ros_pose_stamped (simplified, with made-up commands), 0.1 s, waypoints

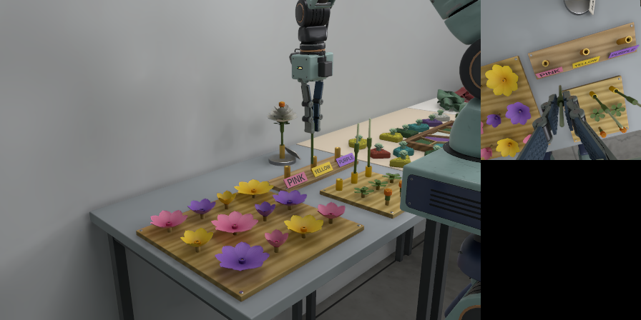R 503 -98 170, -1 -1 -100, 0 -100 1, 12. Base. Camera -254 817 475, 71 -62 -32, -67 -75 -4
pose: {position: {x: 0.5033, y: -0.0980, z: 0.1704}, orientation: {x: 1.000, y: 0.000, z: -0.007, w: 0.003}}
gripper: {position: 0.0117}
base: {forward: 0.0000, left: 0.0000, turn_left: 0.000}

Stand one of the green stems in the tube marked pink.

pose: {position: {x: 0.5692, y: -0.0742, z: 0.1636}, orientation: {x: 1.000, y: 0.000, z: 0.000, w: 0.000}}
gripper: {position: 0.0093}
base: {forward: 0.0002, left: 0.0000, turn_left: 0.000}
